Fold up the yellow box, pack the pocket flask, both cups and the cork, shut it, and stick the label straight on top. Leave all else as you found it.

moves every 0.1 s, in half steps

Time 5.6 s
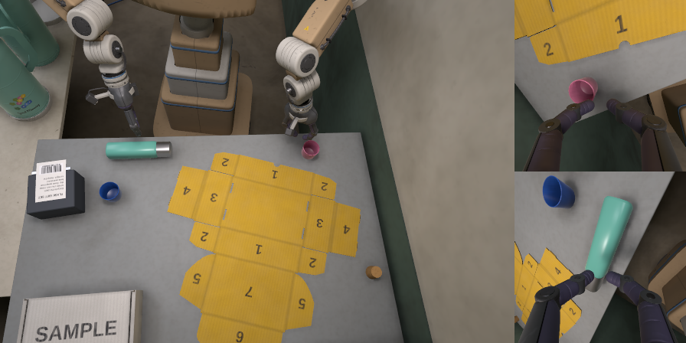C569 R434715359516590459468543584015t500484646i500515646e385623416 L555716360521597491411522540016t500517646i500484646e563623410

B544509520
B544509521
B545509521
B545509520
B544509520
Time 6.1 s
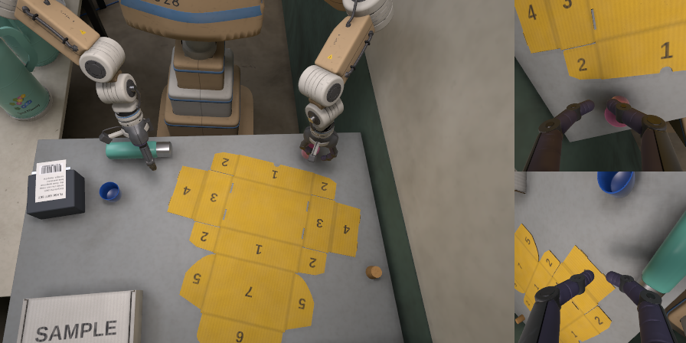C569 R449715330519590461461543581015t500484646i500515646e394623385 L569716341521597493408522532016t500517646i500484646e573623394

B542509519
B542509519
B539508518
B537508518
B535507516
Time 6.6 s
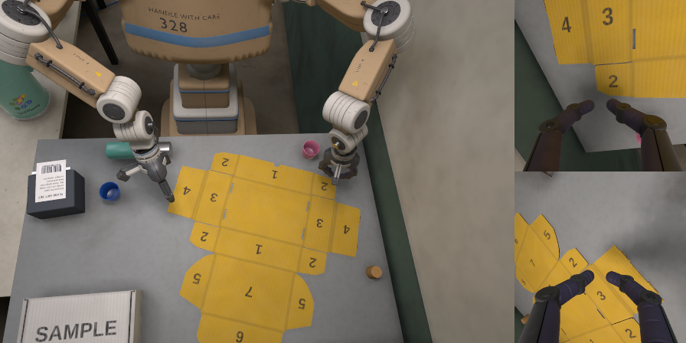C569 R462715310521590462456543578015t500484646i500515646e404623359 L581716329522597494406522526016t500517646i500484646e582623379

B532506514
B528506513
B525506512
B522505510
B518503508
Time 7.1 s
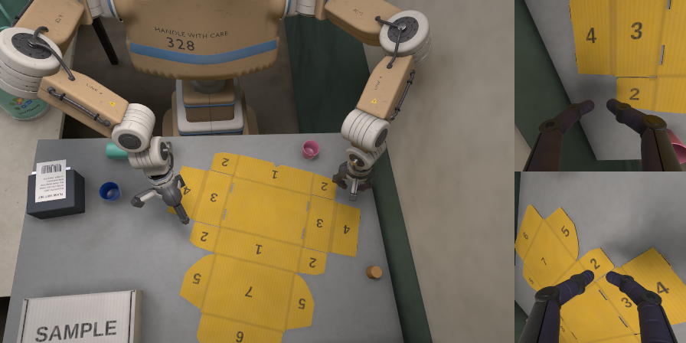C569 R473715294523590463452543576015t500484646i500515646e413623341 L591716319522597495405522522016t500517646i500484646e589623370

B514502506
B510502505
B506502503
hold
hold
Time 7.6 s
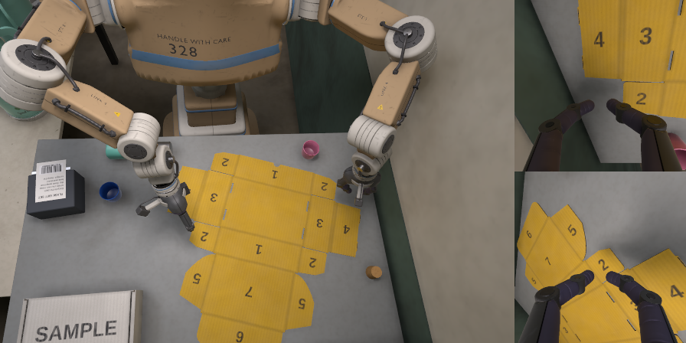C569 R476715291524590463451543576015t500484646i500515646e415623336 L594716317522597495405522521016t500517646i500484646e592623367

hold
hold
hold
hold
hold
R499532504 L499532504
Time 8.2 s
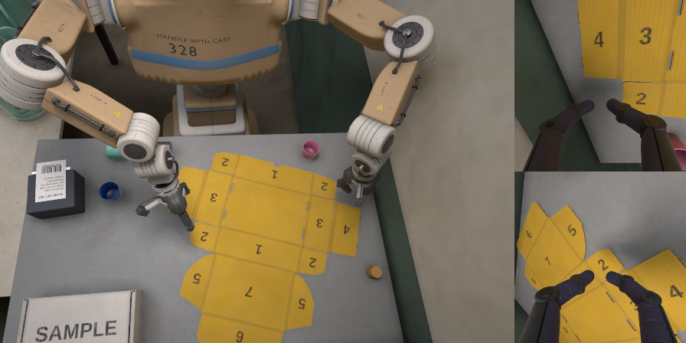C569 R476715291524590464451543576015t500484646i500515646e415623336 L594716317522597495405522521016t500517646i500484646e592623367

R497568507e503564481 L499568504e505556483
R497586505e503578481 L499586504e505568481
R497580505e504576485 L499580504
R497560507e502562489 L497558505
R497534505e501540494 L496532503
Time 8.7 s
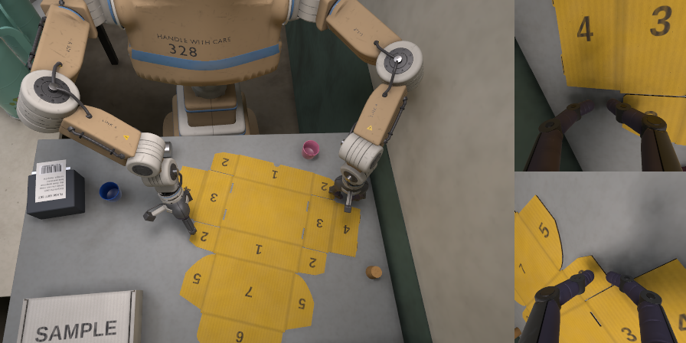C569 R475734292523590464451543576015t500484646i500515646e416639332 L594735317522597496405522521016t500517646i500484647e592636364

R498514502e502520498 L496514503
hold
Ri500504502 Lt500504502
R500500500500502500500i500505502
Ri500506503 Lt500505503
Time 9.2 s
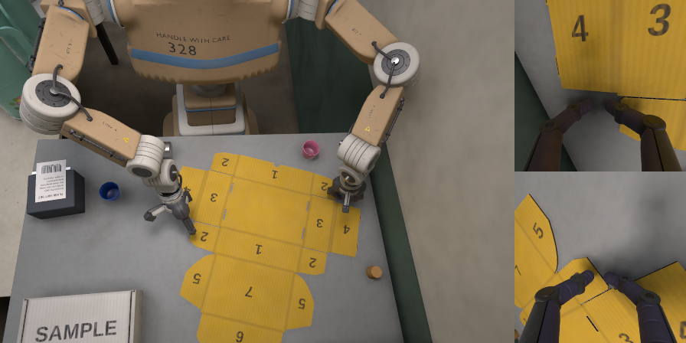C569 R475736292523590463452543576012t500484646i500512645e416641332 L593736317522598495405522521012t500513644i500484647e592637363

Ri500507503 Lt500506503
R502500502i500508503 L502504502t500507504
R509498507i500508503 L495502497
R514494510500498500500i500509503 L483498495t500508504
R504494501500492500500i500509503 L469498509500494500500
R485494486500486500500i500509503 L459498531500488500500t500510503
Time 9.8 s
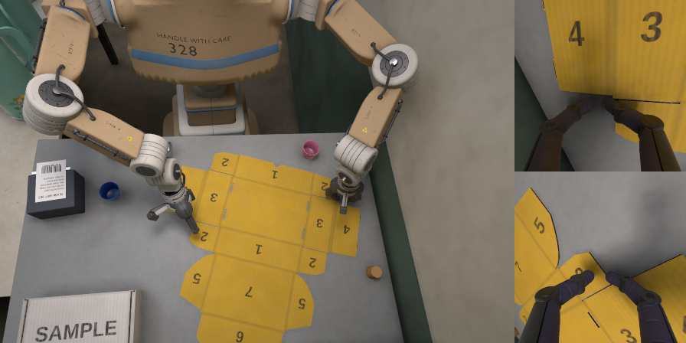C569 R477735293524590464451543575014t500484646i500515646e416641332 L591736316522597495405522520012t500513645i500484647e590637362

R474496476498484500500 L455498544500484500500t500510503
R473498474498482498500 L451500547500482500500t500510503
R473500474500482498500 L451500545500482500500t500510503
R474500476500482500500e475518498 L451500543502482500500
R476500478500482500500i500505502 L450500541502482500500
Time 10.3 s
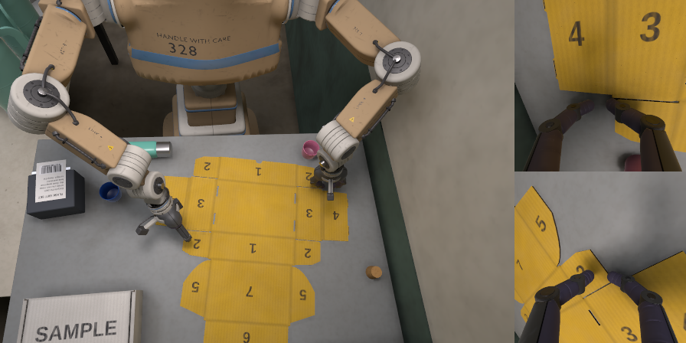C569 R471735286530590468439544566017t500484646i500517647e410642332 L579735328522597498403522504015t500516646i500484647e591636363

R476500478500484500500 L450502541502484500500t500510502
R476500478500484500500 L448502539500484500500
R476500478500484500500 L446502540502484500500
R478500479500484500500i500505501 L446502538502484500500
R476500480500484500500 L445500536502484500500e464496482
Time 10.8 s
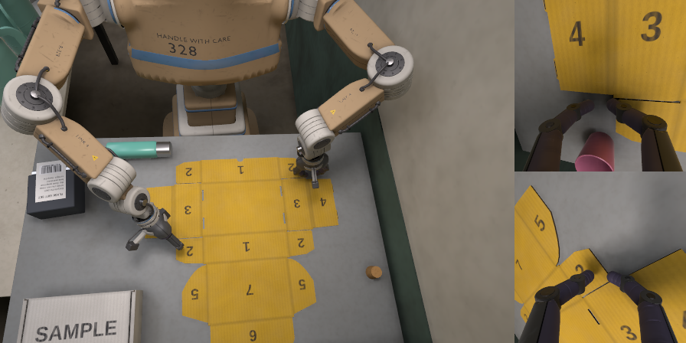C569 R466735280534590473430544556016t500484646i500517647e406643332 L566735337523597502403523490016t500517646i500484647e586637360

R476500480500486500500i500505501 L445500534502484502500t500509503e460488482
R477500482500486500500i500504501 L443500532500486500500e456494481
R477498484500486500500e496518503 L442502530500486500500
R475498484500486500500 L442502526502486500500
R471498485500488500500 L441502524502488502500e453498484
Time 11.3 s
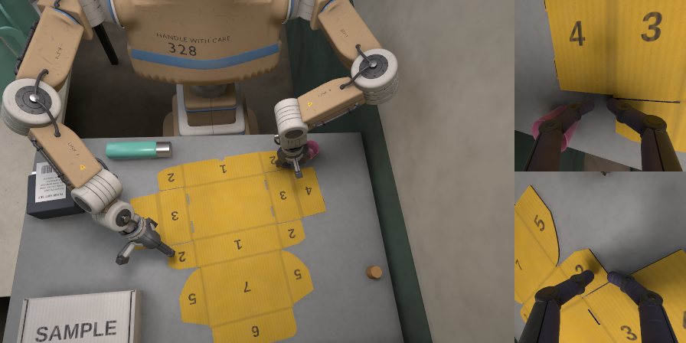C569 R460735274537590478423544547016t500484646i500517646e405646332 L552735344522597505405523477016t500517646i500484647e576636356

R467498485500490500500 L441502520500490500500e449490485
R461498486500492500500i500504502 L440502515500492500500
R455498487498494500500 L438502507502494500500
R448498491498500500500 L448502491502500500500
R446496495500506500500 L462500480500506500500
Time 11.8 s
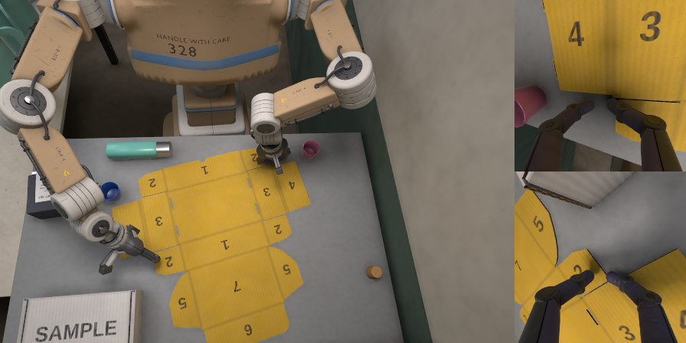C569 R451735271539590479420544542015t500484646i500516647e401646333 L538735347522597507407523471015t500516646i500484647e563635353

R460492493 L482496491
R477484494500504500500 L499490508496498503500
R483464521500512500500e463480508 L506480513483480509500t500506502
R484448558500522502500i500499499e428466521 L504472510470460515500t500502500
R479454587500526502500i500497499e414464531 L499470508465450520500t500494498
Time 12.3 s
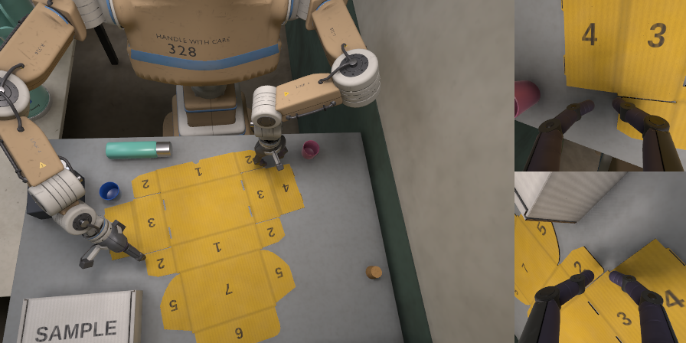C569 R442729274536590475425543550019t500484646i500520648e390642336 L535732346516599498410513458023t500525649i500484647e567633354

R473472602500526500500e417476539 L497472505466446524500t500493498
R471482604502526500500i500498499 L494474503468446526500t500494498
R470486607502526500500 L492476501471446529500
R472482608502526500500 L488474500471448533500
R471490604502524500500 L486484502476450535500t500499500
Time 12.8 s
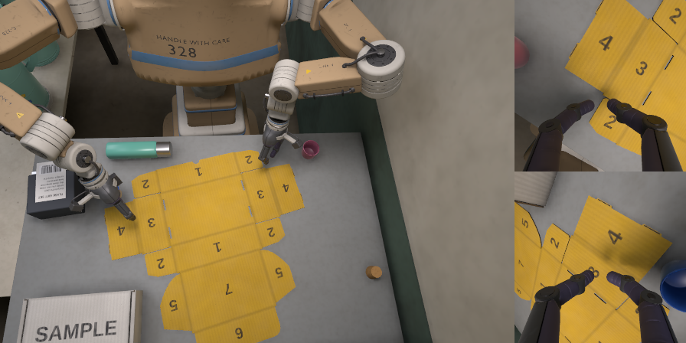C569 R434724301529590467440544567016t500484646i500516647e369637347 L533725345498596472442476422016t500517646i500484647e579631358

R471514590500518500500 L490506504479454534500
R472534574500512500500 L497526505481460534500
R484528545 L503524504489476520500
L503508504495490507500
R501500504
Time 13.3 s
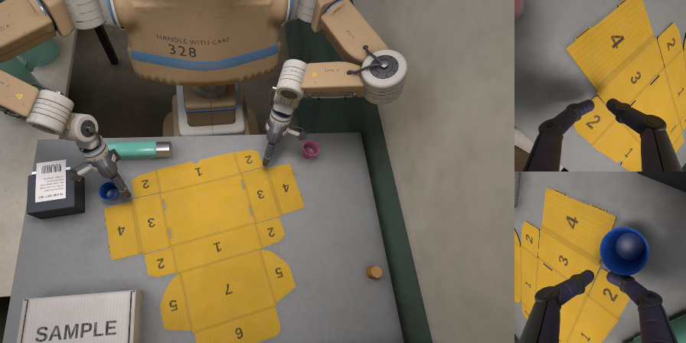C569 R428728316526590464447544572016t500484646i500516647e362641353 L531729345487590458473456414016t500517646i500484647e583639358

hold
R500500502 L500500502
R504514497500498500500 L499516504500500500500
R505532493500496500500 L497532505500498500500
R503532493 L496532503
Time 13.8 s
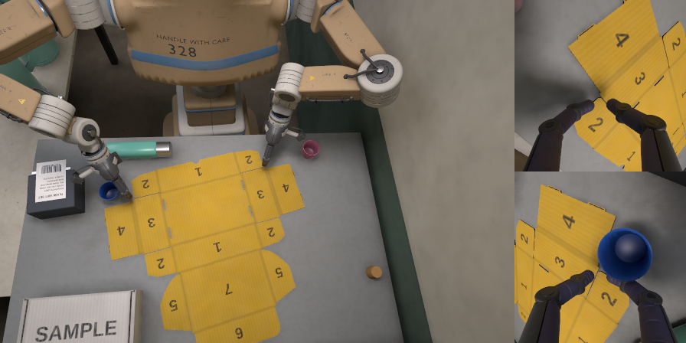C569 R429732315527590465446544572016t500484646i500516647e363644352 L531732345488590458474456414016t500517646i500484647e582643357

R504522499 L496524503500498500500
R511510506 L492512501
R516502507 L486502500
R517498505 L485498495i500497501
R514496502i500503502 L491496493
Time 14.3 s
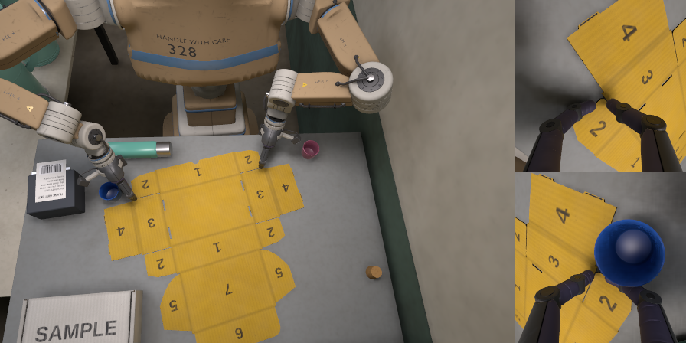C569 R431736315526590465445544571014t500484646i500514645e365645350 L529736345489590458474457414014t500517646i500486646e579646356

R513490502i500503502 L493490495i500497502
R511484502 L493484497
R511480504i500501501 L492482499
R511476506i500498500 L492478499i500504499
R516468507i500496499 L488468500i500507498
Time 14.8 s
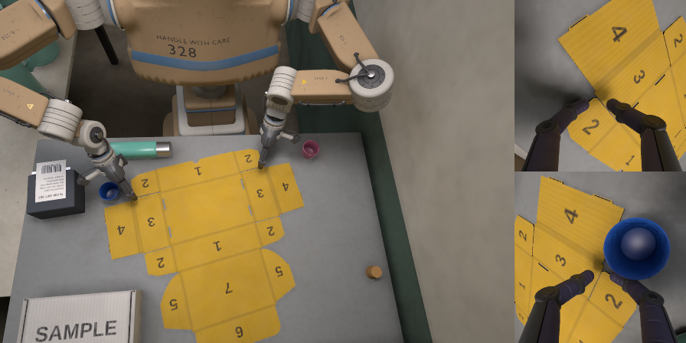C569 R432732315526590465445544571021t500484646i500521648e366643349 L528732344489590458474457414023t500517646i500476649e578642356

R517462507i500494498 L484462499i500509497
R517472507i500493498 L484472499i500512497
Ri500491498 Li500514496
Ri500491498 Li500515496
Ri500491498 Li500516496
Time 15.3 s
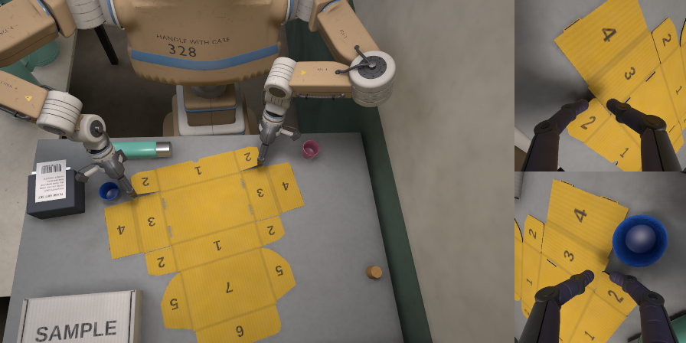C569 R433728316525590465444543571020t500484646i500520648e367640349 L527728344490591459473458414024t500517646i500476648e576637356

R513496506i500490497 L489496498i500517495
R518488509i500490497 L482488501i500518495
R522480512501498496500i500490497 L472478503i500519494
R531474517 L464472500i500518495e463462496
R540472518e531472482 L456470493i500515496e453450500
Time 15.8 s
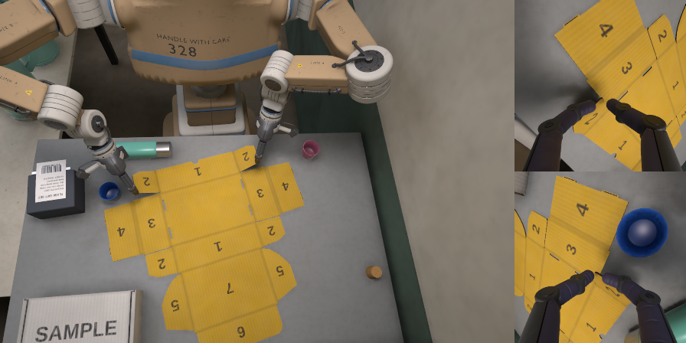C569 R435723317526590465444543571008t500484646i500508642e368638348 L524723345489590459473457414010t500517646i500490643e572632355

R554470521i500502503 L443468486e445456499
R569468525i500507505 L432470481i500499503
R578480527i500508504 L426482480498498502500i500492504
R578496531i500506502 L424498483i500489504
R572522528i500505501 L430522484i500489503
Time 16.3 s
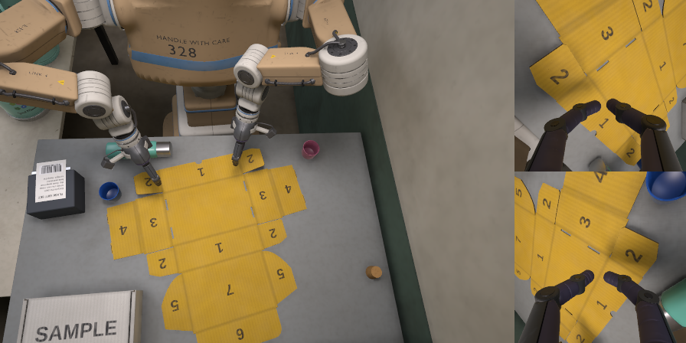C569 R452719323527590466445544571013t500484646i500513646e387630339 L506719340488590458475456413008t500517646i500492645e555626354

R563542524 L438542484
R547560516 L455558487
R533564513 L468564493
R518540509 L486542498
R507514505 L496514501
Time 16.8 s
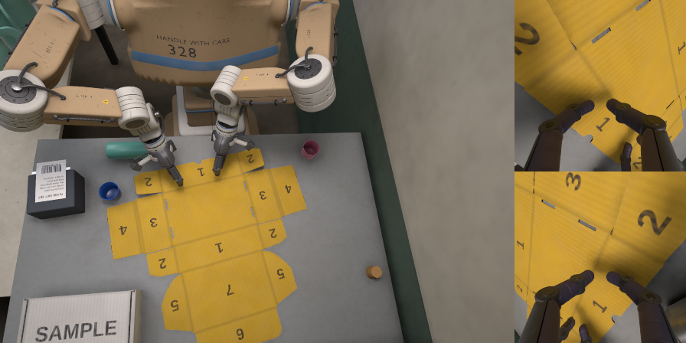C569 R464733327527590466445544571016t500484646i500516647e402641333 L495733336488590458475456413015t500517646i500485646e543639352

hold
hold
hold
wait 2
R503496504 L503498504
R505496503 L505498503
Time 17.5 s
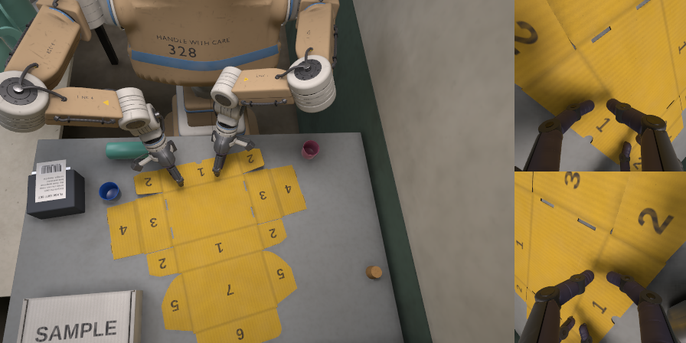C569 R464733327527590466445544571016t500484646i500516647e402641333 L495733336488590458475456414015t500517646i500485646e544639352

hold
hold
hold
R489470498 L513470506
R479442496e474446513 L524442510
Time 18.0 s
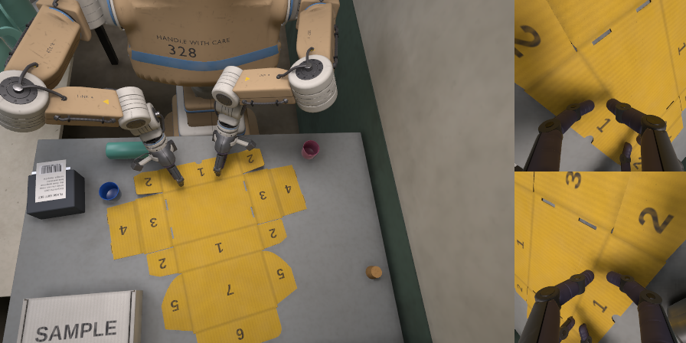C569 R463731326527590466445544571016t500484646i500516647e402639333 L496731337488590458475456414015t500517646i500485646e545637352

R475428494e465440518 L528430511
R475428494e461446523 L528430511
R470420491 L534420510e541424523
R465422484 L540422507e549426528
R472456456500492502500 L551456479502504500500e574468520
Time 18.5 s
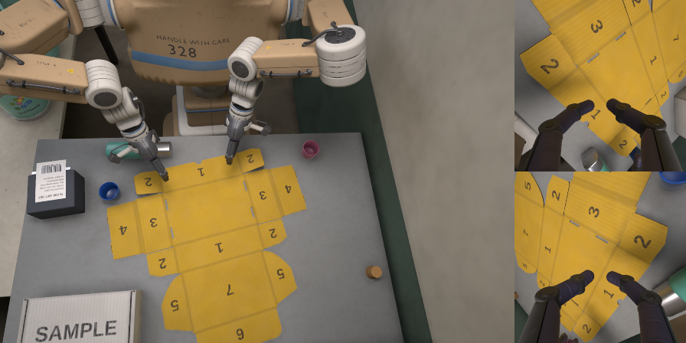C569 R455711323528590466445544571016t500484646i500516647e389624340 L504711339488590457475455414016t500517646i500484646e555619357

R483496426500482502500 L562498449502510500500e599518507
R486518407500478502500 L571520429500512500500e606550504
R486522405500478500500 L571522427500510500500e597552510
R486520409500478500500 L569520431500510500500
R484520409498478500500 L567518432498512500500
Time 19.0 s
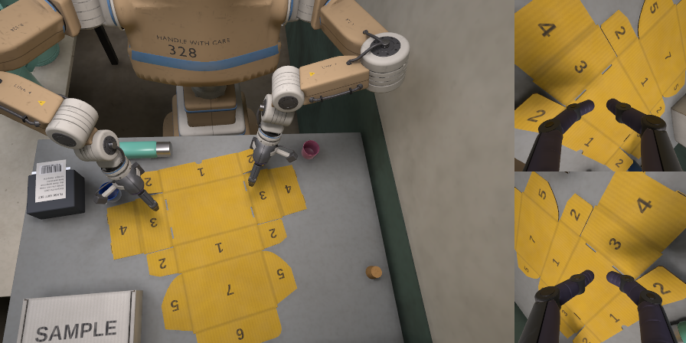C569 R451714300532591473432542560016t500484646i500516647e382631341 L521715321484590460468457416016t500517646i500484646e580628359

R485520411498478500500 L567518432498512500500
R486520409498478498500 L569520429498512500500
R486520407498478498500 L569522431498512498500
R484524409496478499500 L568524433498510498500
R483540426496486499500 L560540445498508500500
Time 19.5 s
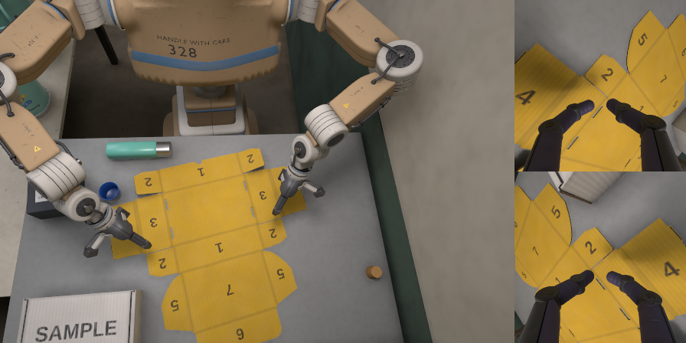C569 R447721276538590480422543545016t500484646i500516647e391638336 L539721302480590462459457420016t500517646i500484646e591636363

R482552444498494500500 L548552461
R489538469 L529538481
R497512492
L499498504
hold
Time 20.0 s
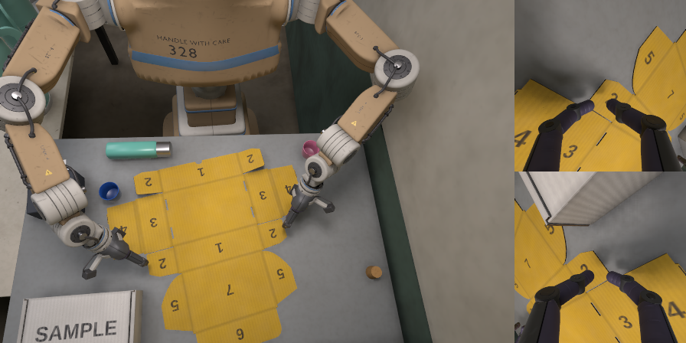C569 R444729268539590480420543542016t500484646i500516647e398645333 L546729297479590461458456421016t500517646i500484646e592642363

L498498502
hold
hold
L496496503
hold
hold
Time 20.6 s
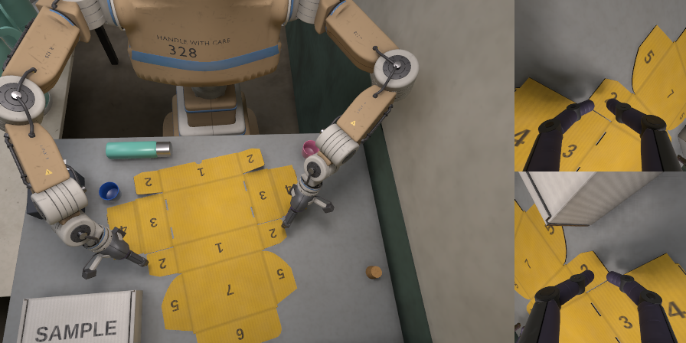C569 R444729268539590480421544542016t500484646i500516647e398645333 L545729297479590461458456421016t500517646i500484646e592642363

L500498502
hold
R502506502 L504508497
R508524501500504500500 L508524486500502500500
R510534500 L507532484500504500500
R507530503 L505530493e486516490
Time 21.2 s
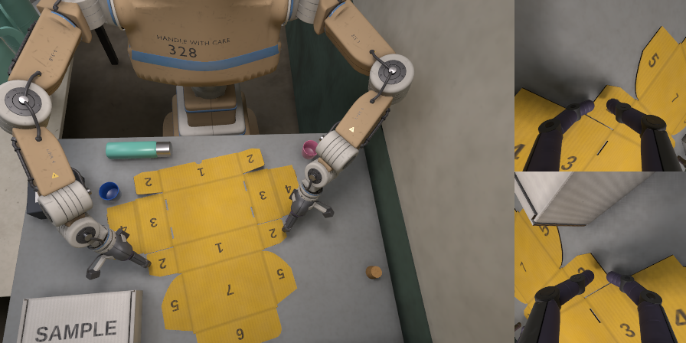C569 R446734268538590480421543544016t500484646i500516647e400648333 L547733294479590462457456421016t500517646i500484646e591645362

R505516503 L496516501
R510506508 L488504500
R516500507 L485502496
R517498505 L487498494i500497501
R515494504i500503501 L489494496i500497502
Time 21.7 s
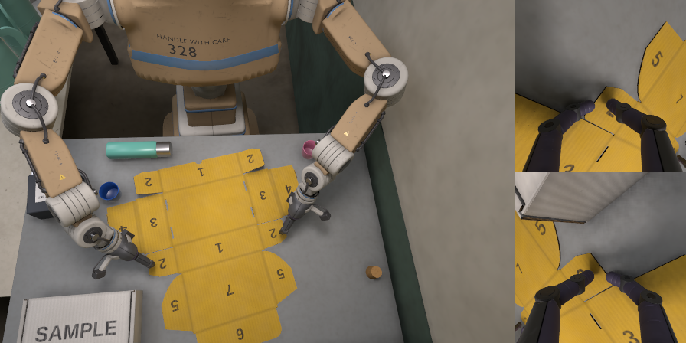C569 R448735268538590479421543544016t500484646i500516646e402649332 L545735293479590462456456421016t500517646i500484646e588646360

R511488504i500501501 L489488498
R509484507500500498500 L490484500
R509480507i500497500 L490480502
R512472508i500494499 L488472500i500505499
R516462509i500492498 L486462498i500507498
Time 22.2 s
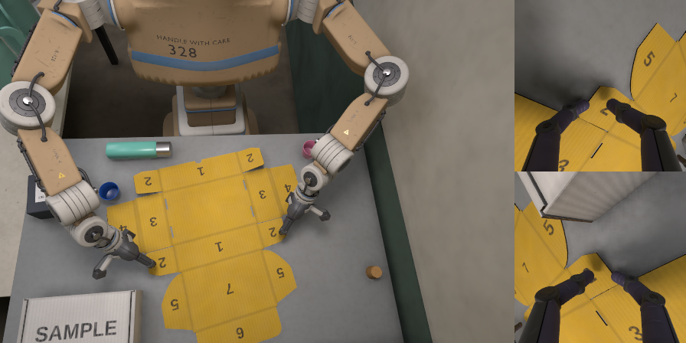C569 R449732268537590478421543544023t500484646i500523649e402647332 L544732293479590462456457421023t500517646i500477649e587643360

R522458512i500490498 L477458498i500510498
R529460513i500487497 L469458497i500512497
R533464517i500485496 L463460496i500514496
R540468521i500484496 L455466496i500516495
R547474522i500483495 L450474494i500516496
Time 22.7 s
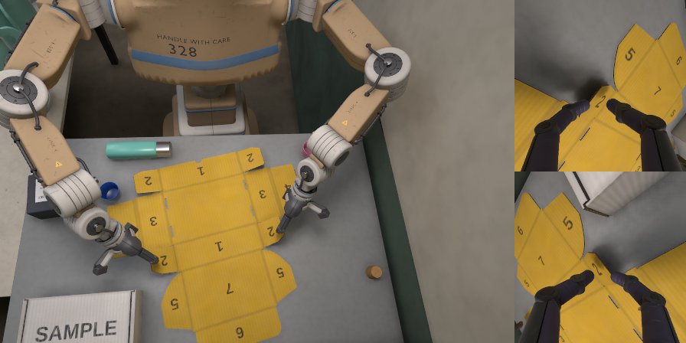C569 R453721270537590478421543544019t500484646i500520647e402640333 L540722292480590462456457421020t500517646i500480646e584637359

R550482518i500486497 L450480490i500514497
R536492510 L463490488
R515492505i500503502 Li500497502
Ri500508503 Li500492503
Ri500509503
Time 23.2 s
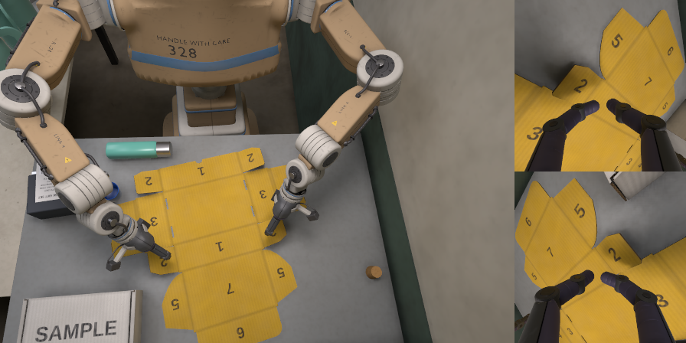C569 R460719272538590479421544544010t500484646i500510645e404638333 L532719290479590462456456421010t500517646i500490645e580636357

Li500494502
hold
hold
R499498504
hold
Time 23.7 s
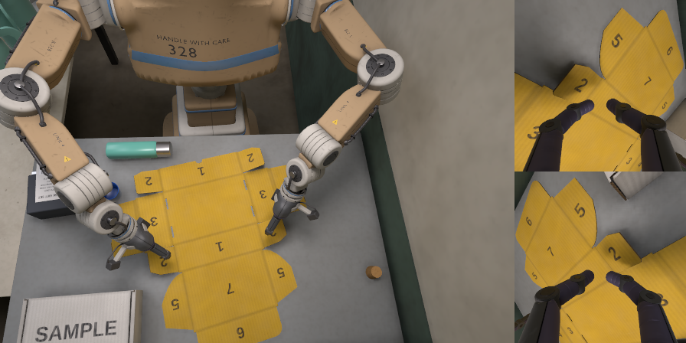C569 R460719272538590479421544544015t500484646i500515647e404638333 L532719290479590462456456421016t500517646i500484647e580636357

hold
hold
R467502485t500497500i500504500 L539504512t500503500i500497500
R438512468 L572514520
R438534470i500503500 L575536522
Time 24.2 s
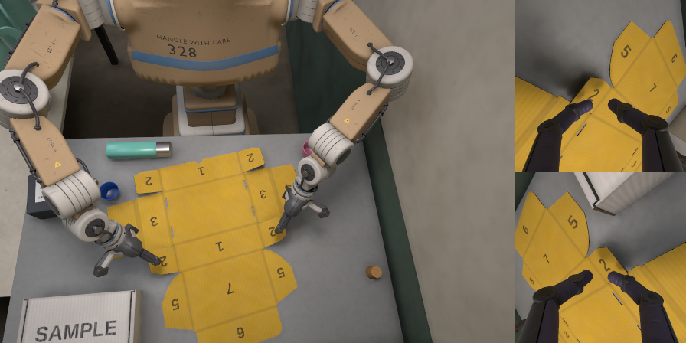C569 R452721267538590479422544544021t500481646i500518647e403640333 L542721292479590461456456422021t500519646i500482647e586637360

R458550481 L551552515
R487538494 L517540505
R509514505 L492514499
R516498507 L482498499
R514494508 L486494498
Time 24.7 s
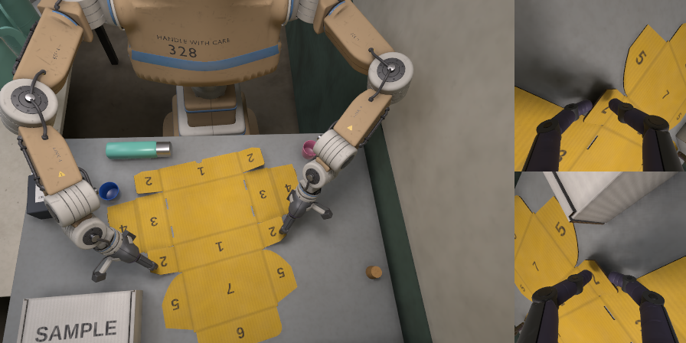C569 R451728266538590479421544544022t500481646i500519647e404645332 L543728293479590462456456421022t500520646i500481647e589642361

R516486509 L483484497
R520478511 L477474498
R524474512 L473470497i500500499
R529474515 L469472495
R533478517 L464476494
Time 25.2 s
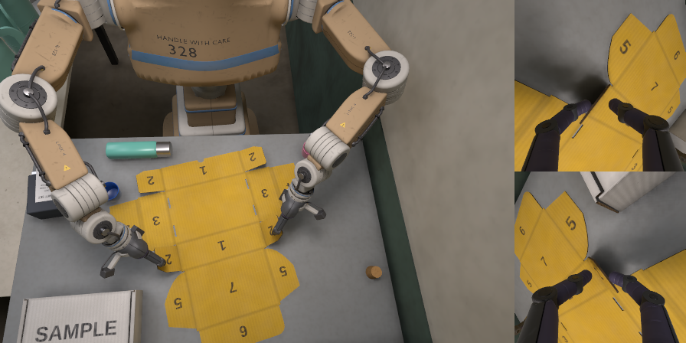C569 R457723268538590479421544544022t500481646i500520647e405642332 L537722291479590462456456421023t500520646i500480646e584639359

R537482516i500499499 L460482493
R550482520 L449484488i500501500
R565484523 L436484485
R569496525 L430496482i500502500
R571510524i500499500 L428510482
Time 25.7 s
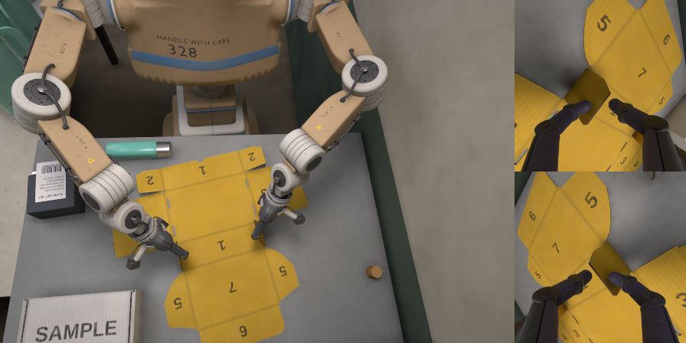C569 R471720272538590479421544544022t500481646i500519646e413640332 L524720287479590462456456421023t500520646i500480647e572639354

R563528522 L434526485
R556540521 L443540486
R544554517 L456554489
R531558513 L469558495i500501500
R516536507 L486538498
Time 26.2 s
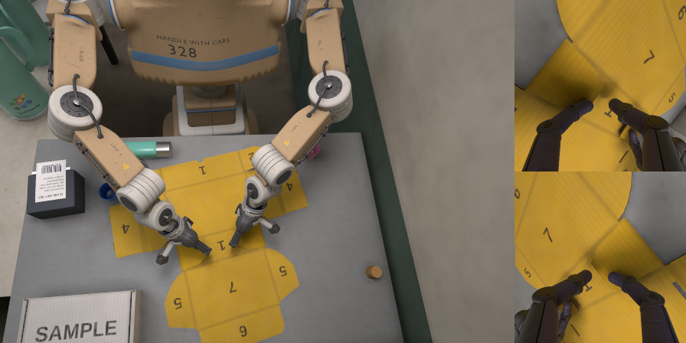C569 R484732276538590479421544544021t500481646i500518646e424649332 L510732284479590462456457421020t500520646i500483646e557648351

R505512505i500500501
Ri500504503 Li500494503
Ri500506504 Li500493504
Ri500508504 Li500491504
Ri500509504 Li500490505
R500500502i500510505 L500502502i500489505
R488476502i500511505 L516476509i500488505
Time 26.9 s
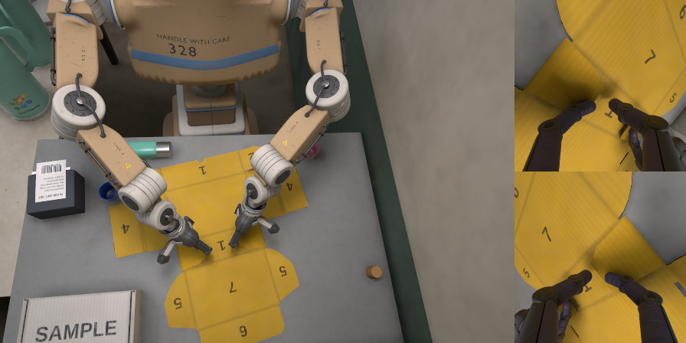C569 R485733276538590479421544544016t500481646i500514644e425650332 L510733284479590462456456421016t500520646i500487644e556649351

R474446500500498500500i500512505 L534448519500498500500i500487505e546458506
R464424500i500509502 L547426524i500490503
R464420502 L548420528
R461418499i500497498 L545416523i500503499
R457418497i500494498 L541418523i500506498
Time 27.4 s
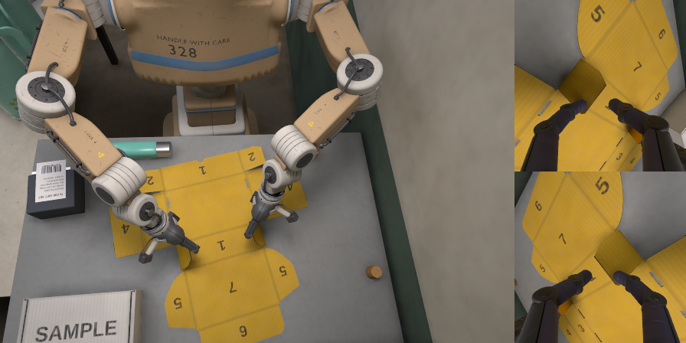C569 R476716275538590479421544543028t500481646i500525649e414638332 L520716288479590461457456421029t500520646i500474649e570636354

R448454525502504500500i500494498e441464508 L529454550i500507497
R437496560502508500500e413482511 L520492580
R430516577500510500500i500498499 L515512599i500502499e555494525
R432518579500512500500 L513516601
R432520579502512502500 L515518601
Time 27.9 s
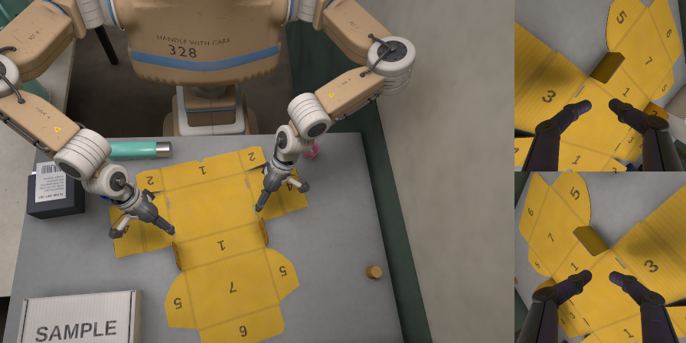C569 R462712287537590476424544548022t500481646i500520647e392633337 L525712305479590461457456421022t500520646i500481647e584631361

R432518579502510502500 L517518599
R434518578500510500500 L515518597
R432520579500510500500 L515518601
R434520576502510500500 L513518601e516502511
R436524574502510502500 L514524595e511506506
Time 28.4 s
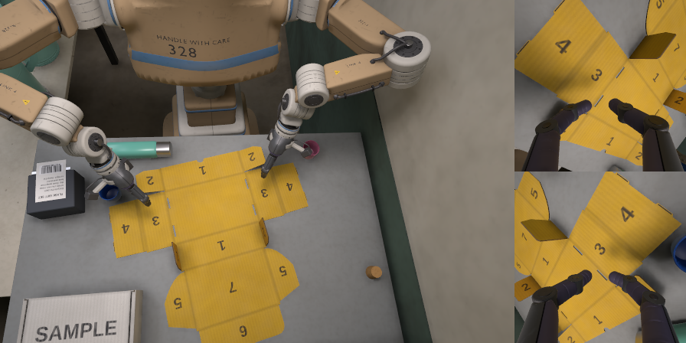C569 R444718307535590472430545555022t500481646i500519647e370636347 L530717331479590461457456421022t500520646i500481646e593632366

R445544560 L513542577e506528497
R459558544 L512558557
R478544524502500500500 L507544531
L502514512
hold
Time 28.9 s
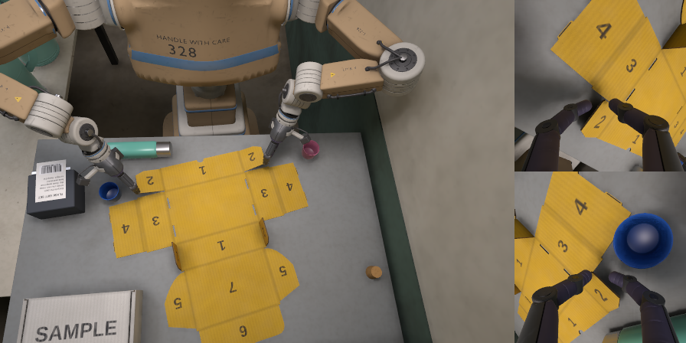C569 R433729318533590472432544559022t500481646i500519647e362643353 L532728346479590462457456421022t500520646i500481646e594639365

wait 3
R502496502
hold
R502496502
hold
hold
R509498505 L492500499
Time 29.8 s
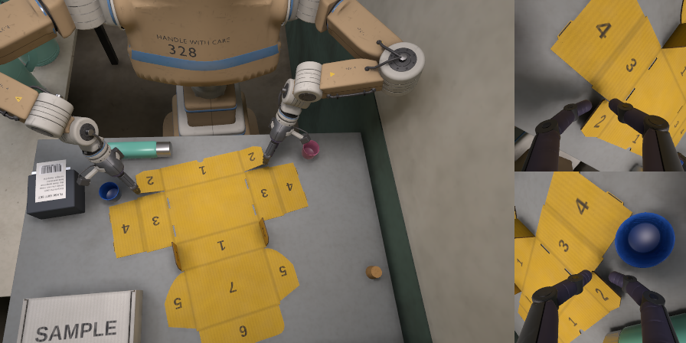C569 R433728318533590472432544559022t500481646i500519647e362643353 L532727346479590462457456421022t500520646i500481646e594639365

R517498507 L484502499
R517498507 L484500499
R513494506 L487496498
R516484507e514486489 L486486498
R522474510e520476486 L479476497
